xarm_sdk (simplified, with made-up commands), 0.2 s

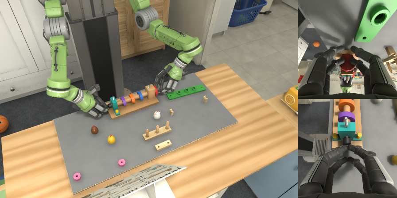R 453 -140 47, -1 56 -83, 100 2 0, 0, tips 18 -6 147, 18 8 148, -18 7 147, -18 -7 147. L 448 157 46, 1 -57 -82, 100 1 0, 14, tips 18 15 147, 18 -15 147, -18 -15 146, -18 15 146. Base. Camera 1131 -249 869, -59 30 -75, 43 90 2
right.set_servo_cartesian([452.6, -139.6, 46.9, -179.8, -34.1, 91.1])
right.set_gripper_position(0)
right.move_thumb(18.0, -6.4, 147.2)
right.move_index(18.4, 7.9, 147.6)
right.move_middle(-18.4, 7.1, 147.0)
right.move_ring(-18.4, -6.9, 147.0)
left.set_servo_cartesian([448.4, 156.6, 46.2, 180.0, 34.8, 90.6])
left.set_gripper_position(94)
left.move_thumb(18.4, 14.8, 146.8)
left.move_index(18.4, -15.2, 146.7)
left.move_middle(-18.4, -14.9, 146.2)
left.move_ring(-18.4, 14.7, 146.4)
base.move(0.0, 0.0, 0.0)

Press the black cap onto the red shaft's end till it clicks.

right.set_servo_cartesian([452.5, -132.7, 45.2, -179.8, -34.2, 91.1])
right.move_thumb(18.4, 18.8, 130.6)
right.move_index(18.4, -27.6, 122.1)
right.move_middle(-18.4, -27.2, 122.9)
right.move_ring(-18.4, 27.3, 122.9)
left.set_servo_cartesian([448.3, 150.3, 44.6, 180.0, 34.9, 90.7])
left.move_thumb(18.4, 15.4, 146.7)
left.move_index(18.4, -14.8, 146.1)
left.move_middle(-18.4, -15.0, 146.9)
left.move_ring(-18.4, 15.5, 146.3)
